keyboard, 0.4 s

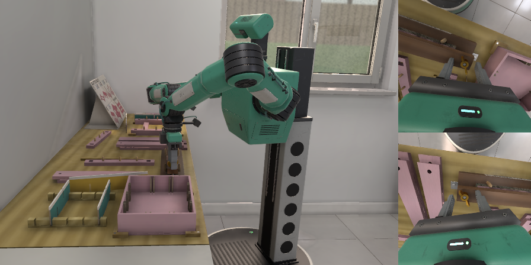R -106 430 1517, 0 100 0, 37 0 -93, 53. L -80 431 1198, 1 100 0, 23 0 -97, 53. Base. Camera 506, 1 25 97, 100 -4 0

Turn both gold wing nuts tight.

R> r7 L> r7
